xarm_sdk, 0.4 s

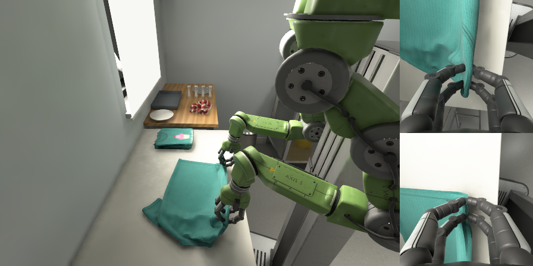R 287 -173 41, 18 3 -98, -96 -21 -18, 0, tips 18 -7 144, 18 7 145, -18 8 145, -18 -7 144. L 207 183 109, 17 3 -98, -96 -21 -18, 0, tips 19 8 145, 18 -8 144, -18 -8 144, -18 8 144. Base. Camera 158 609 711, 28 -80 -53, -94 -33 1
right.set_servo_cartesian([287.1, -173.3, 41.2, -169.7, -0.4, -77.5])
right.set_gripper_position(0)
right.move_thumb(17.8, -7.4, 144.1)
right.move_index(18.4, 7.3, 144.6)
right.move_middle(-18.4, 8.1, 145.0)
right.move_ring(-18.4, -7.0, 144.2)
left.set_servo_cartesian([207.4, 183.0, 108.6, -169.8, -0.2, -77.6])
left.set_gripper_position(2)
left.move_thumb(18.9, 8.4, 144.6)
left.move_index(18.4, -7.9, 143.8)
left.move_middle(-18.4, -8.3, 144.2)
left.move_ring(-18.4, 7.6, 143.9)
base.move(0.0, 0.0, 0.0)

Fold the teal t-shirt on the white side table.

right.set_servo_cartesian([287.4, -173.0, 40.2, -169.7, -0.4, -77.5])
right.move_thumb(18.9, 16.2, 129.4)
right.move_index(18.4, -27.5, 119.7)
right.move_middle(-18.4, -28.0, 120.0)
right.move_ring(-18.4, 27.8, 120.4)
left.set_servo_cartesian([207.5, 183.3, 105.8, -169.9, -0.2, -77.6])
left.set_gripper_position(0)
left.move_thumb(18.3, -16.2, 129.7)
left.move_index(18.4, 25.7, 121.5)
left.move_middle(-18.4, 25.7, 120.8)
left.move_ring(-18.4, -26.2, 120.8)
base.move(0.1, 0.1, 0.0)
